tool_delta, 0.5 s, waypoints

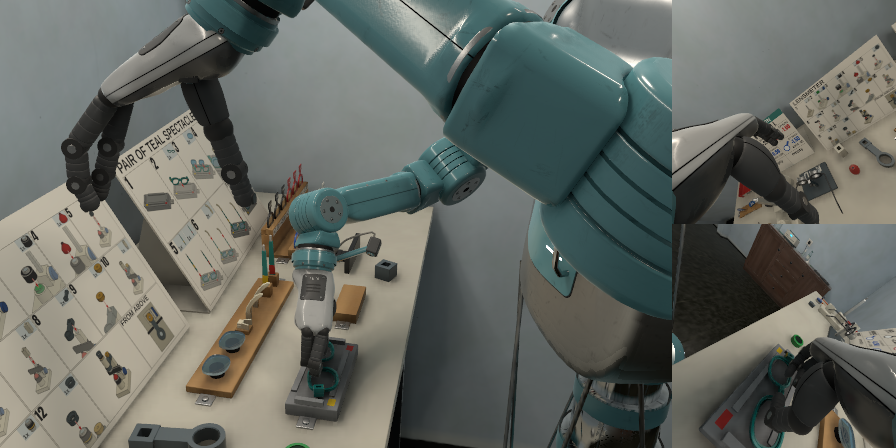R -21 571 782, 0 100 0, -13 0 -99, 16, tips 17 26 107, 17 70 108, 6 44 74. L -130 184 476, 0 100 0, 100 0 -3, 96, tips 15 12 123, 21 -106 124, 4 -106 125. Base. Camera 1361, 0 41 91, 100 -1 0

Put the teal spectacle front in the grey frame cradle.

R499496495499499476505t500496500i500503500m500500500 L500500500 B500500500
